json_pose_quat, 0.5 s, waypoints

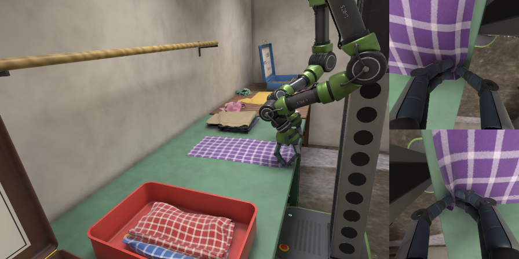R 153 -17 17, 0 0 -100, 100 3 0, 3, tips 0 -11 146, 12 10 147, -12 9 146. L 146 200 17, 0 0 -100, -100 -2 0, 6, tips 0 13 145, 12 -11 146, -12 -11 146. Base. Camera 41 1173 521, 45 -83 -33, -89 -45 -10
{"right": {"position": [0.153, -0.017, 0.017], "rotation": [0.000, -0.698, -0.716, -0.001], "gripper": 0.003, "thumb": [0.000, -0.011, 0.146], "index": [0.012, 0.010, 0.147], "middle": [-0.012, 0.009, 0.146]}, "left": {"position": [0.146, 0.200, 0.017], "rotation": [0.001, -0.715, 0.699, 0.000], "gripper": 0.006, "thumb": [0.000, 0.013, 0.145], "index": [0.012, -0.011, 0.146], "middle": [-0.012, -0.011, 0.146]}, "base": [0.000, 0.000, 0.000]}

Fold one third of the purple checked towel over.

{"right": {"position": [0.159, -0.017, 0.016], "rotation": [0.000, -0.698, -0.716, 0.001], "gripper": 0.000, "thumb": [0.000, -0.007, 0.145], "index": [0.012, 0.001, 0.147], "middle": [-0.012, 0.002, 0.147]}, "left": {"position": [0.153, 0.200, 0.015], "gripper": 0.000, "thumb": [0.000, 0.004, 0.145], "index": [0.012, -0.003, 0.147], "middle": [-0.012, -0.005, 0.147]}}
